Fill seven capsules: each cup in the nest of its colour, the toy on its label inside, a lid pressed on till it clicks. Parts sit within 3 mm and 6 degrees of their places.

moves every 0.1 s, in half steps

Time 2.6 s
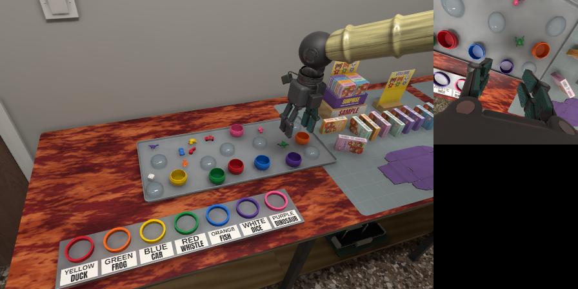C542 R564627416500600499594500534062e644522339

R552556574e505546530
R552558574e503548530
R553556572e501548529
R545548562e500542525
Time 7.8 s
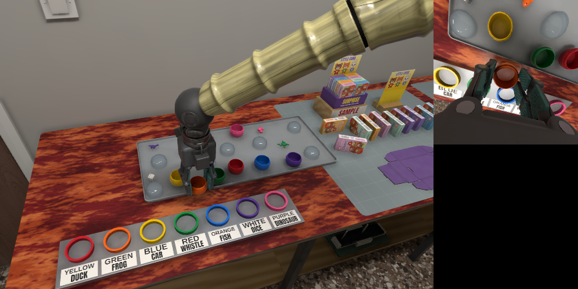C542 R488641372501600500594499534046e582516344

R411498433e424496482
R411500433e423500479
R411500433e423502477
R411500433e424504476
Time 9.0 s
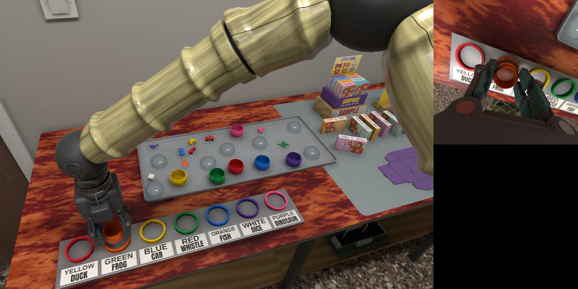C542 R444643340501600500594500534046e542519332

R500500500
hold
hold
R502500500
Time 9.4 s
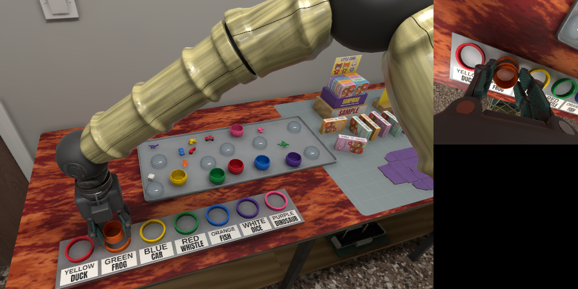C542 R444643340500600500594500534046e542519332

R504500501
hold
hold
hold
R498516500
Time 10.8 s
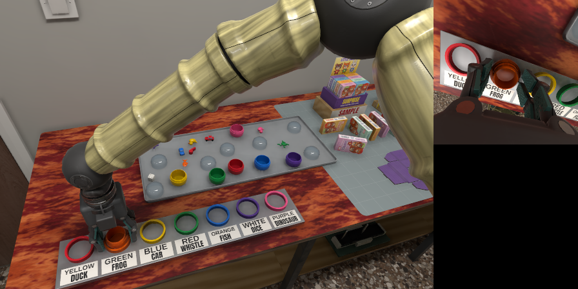C542 R444650340500600500594500534060e540521332

hold
R504474507e519494509
R512450519e535484510
R530456546
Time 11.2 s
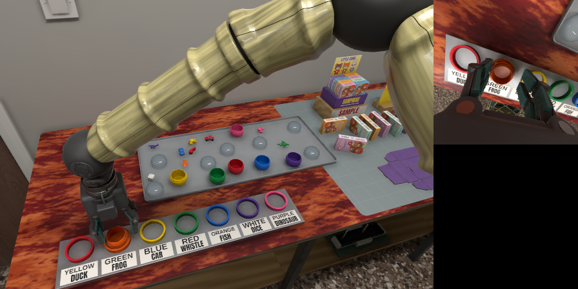C542 R446643343500600501594500534060e544519333

R543478568
R548494582498500500500
R552498582e553514535
R551498580e552514533
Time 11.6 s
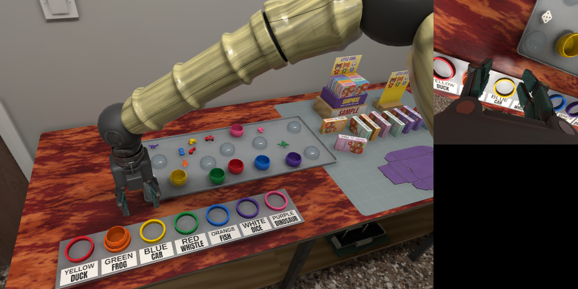C542 R457641360500600500594500534060e555520339

R551500580e548514530
R550500582e547514528
R551500580e545516527
R551502578e543516525
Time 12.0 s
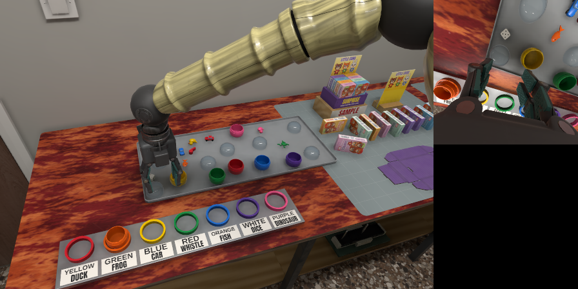C542 R469641378500600500594500534060e566523346

R546502575e538516521
R535504558e527516517
R524508539e518512512
R512506519
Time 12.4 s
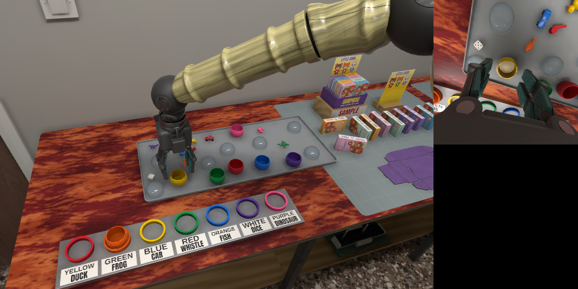C542 R476643389500600499594500534060e573527350

hold
hold
hold
hold
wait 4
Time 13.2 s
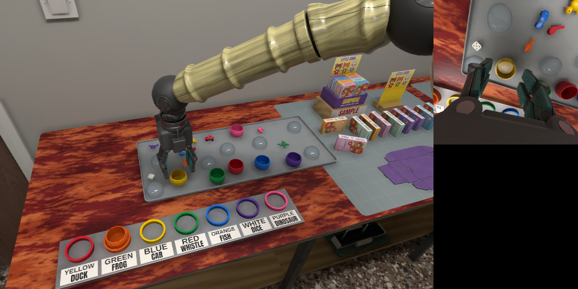C542 R476643390500600500594500534060e573527350

R498524500
R498546500
R498546500
R500530500
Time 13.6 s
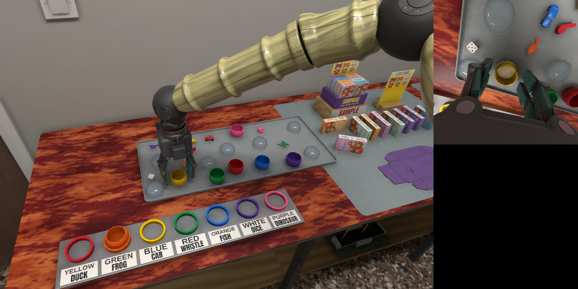C542 R476650390500600500594500534060e571530351

R500514500
hold
hold
R500498498500500500484
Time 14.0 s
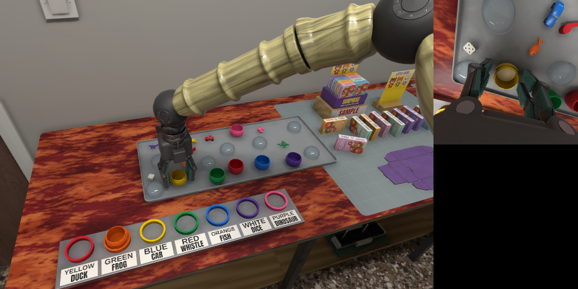C542 R476652390500600500594500534060e570531352

hold
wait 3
R500500500500500500496
hold
hold
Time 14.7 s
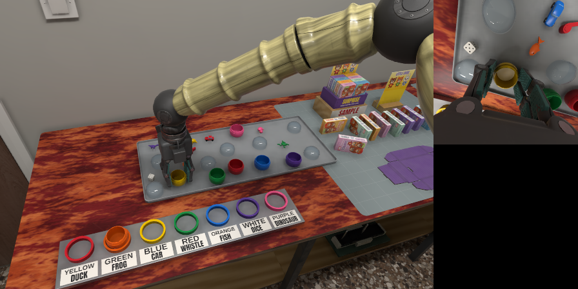C542 R476652390500600500594500534047e570531352

R499468496e512488495
R497438487500498500500e518470486
R489434458500496500500e509458478
R480452427500496500500e496456472
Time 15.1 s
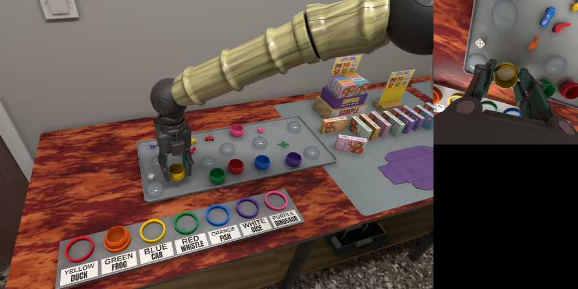C542 R475642385500600500594500535047e572525349

R476474412500496498500e487460470
R475488406500494500500
R476496404498494500500
R476500404498496500500e474476473
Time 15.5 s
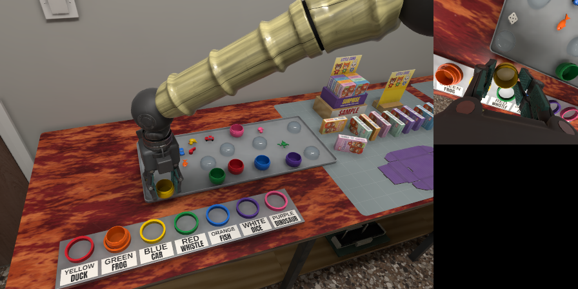C542 R469638365500600500592500539047e568517342

R475506406498496500500e471482475
R477512414500494500500e470486478
R485518441e474494488
R492522465498498501500e481502495
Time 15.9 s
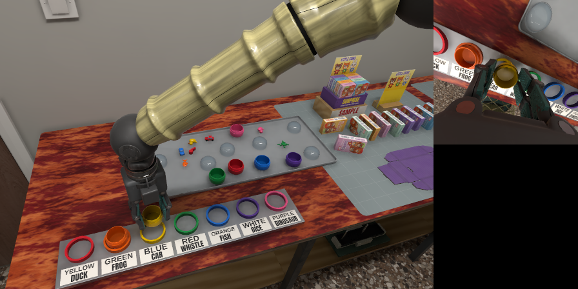C542 R464641348501600501591499542047e561513337

R497514485e492504500
R499506496e498504501
R500500500e500502500
hold
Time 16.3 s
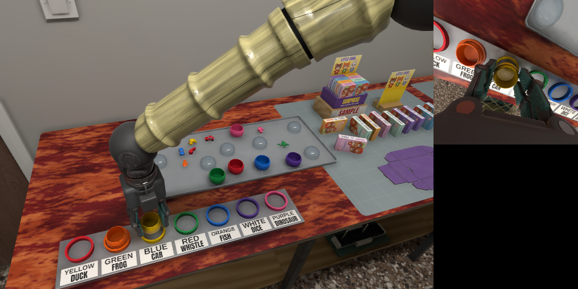C542 R464643346500600500591500542047e560514337

R500502500
R500516500
R500532500
R500534500e486516507
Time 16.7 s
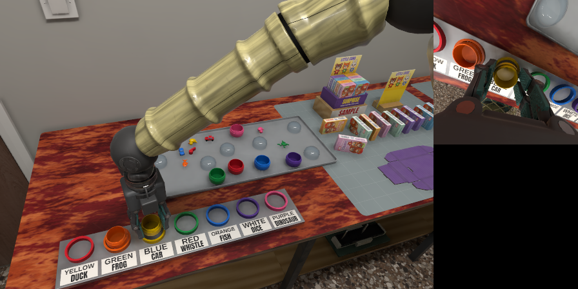C542 R464646346500600500591500542047e558515337

R500522500500500500514e490512506
R500508500e496504501
Re498500500
hold
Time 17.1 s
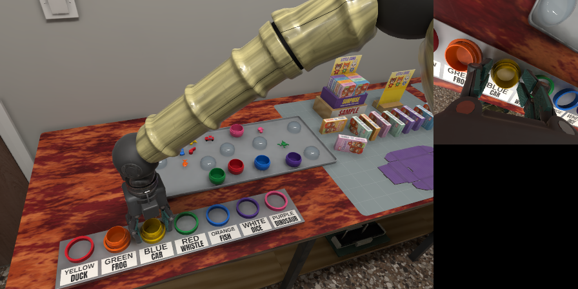C542 R464649346500600500591500542061e557517338

hold
R500500498
hold
hold
hold
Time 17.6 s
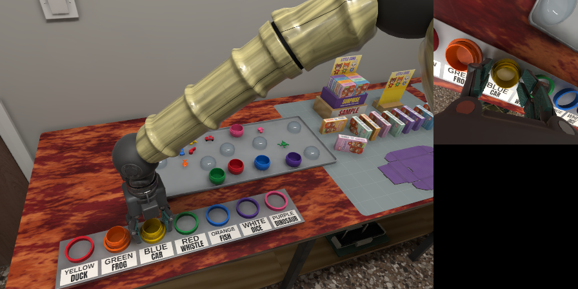C542 R464650346500600500591500542061e557517338

R506474508e518490500
R518452521502498500500e539482501
R537456544502496500500e555488511
R554478564500496500500e564502524
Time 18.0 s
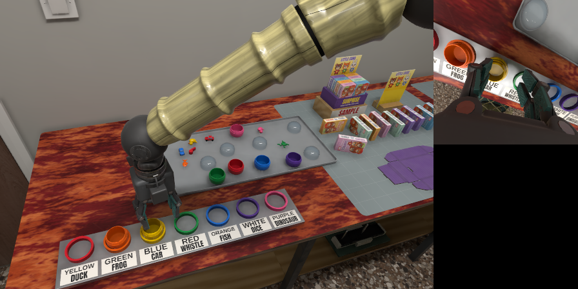C542 R470642352500600501590500544061e564514339

R562494577498496500500e567510528
R562498575499494498500e563514528
R563498573500494498500e562514525
R562500575502494500500e560514523
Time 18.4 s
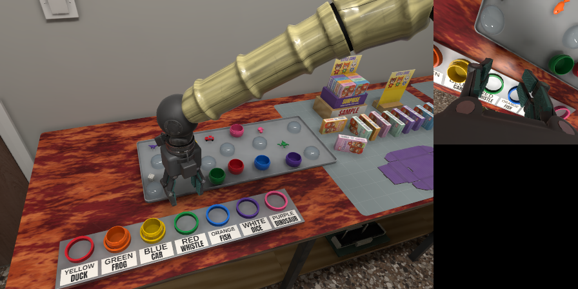C542 R484641369500600500588500547061e579517345

R562500577500494500500e559516520
R562500575500496500500e557518518
R561502572500496498500e555518517
R556502567500494498500e548518516
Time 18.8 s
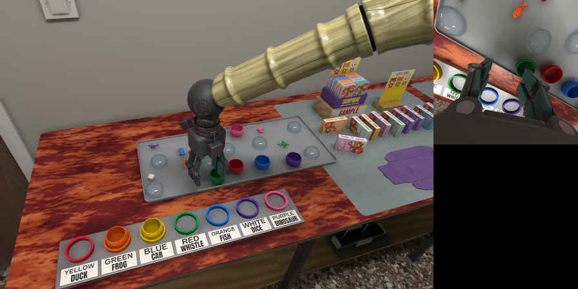C542 R498641385500600499586500551061e593521349

R545504554e536516513
R530508536502498500500
R514504518
R503500503
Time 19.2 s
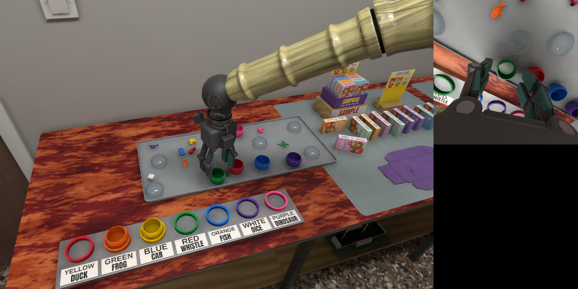C542 R504643392500600500585500552061e599524351

hold
hold
R500524500
R500548500
